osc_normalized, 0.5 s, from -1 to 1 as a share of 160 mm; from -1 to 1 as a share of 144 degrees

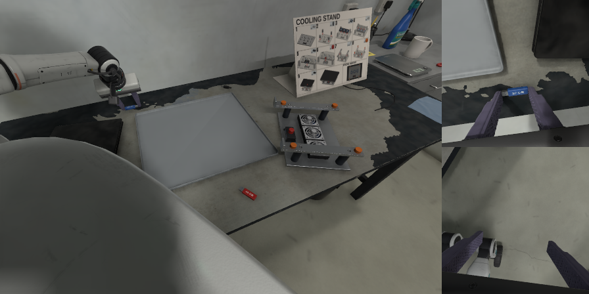R 392 -296 168, 0 0 -100, 0 -100 0, 128. L 391 728 18, 24 42 -88, -87 50 0, 51. Base. Head 39 49. Camera 131 49 474, 51 41 -75, 62 -78 0

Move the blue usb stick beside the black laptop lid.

[0.000, 0.000, 0.000, 0.000, 0.000, 0.000, -1.00, 0.000, 0.000, 0.005, 0.000, 0.000, 0.000, -0.16, 0.000, 0.000, 0.000, 0.000, 0.000]
